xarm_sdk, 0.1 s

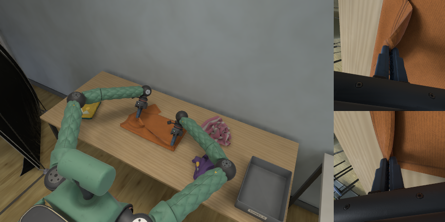R 733 -37 40, -63 -2 -77, 77 2 -63, 4. L 794 307 86, -63 -2 -77, 77 2 -63, 4. Base. Camera -142 -496 1332, 62 36 -70, 51 -86 1
right.set_servo_cartesian([732.9, -37.3, 40.1, -140.7, 0.0, 91.4])
right.set_gripper_position(27)
left.set_servo_cartesian([794.2, 306.9, 86.0, -140.7, 0.1, 91.7])
left.set_gripper_position(31)
base.move(0.0, 0.0, 0.0)

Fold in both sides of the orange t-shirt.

right.set_servo_cartesian([740.0, -37.4, 34.3, -137.3, -0.2, 91.4])
right.set_gripper_position(6)
left.set_servo_cartesian([813.9, 307.2, 62.6, -137.6, -0.1, 91.6])
left.set_gripper_position(42)
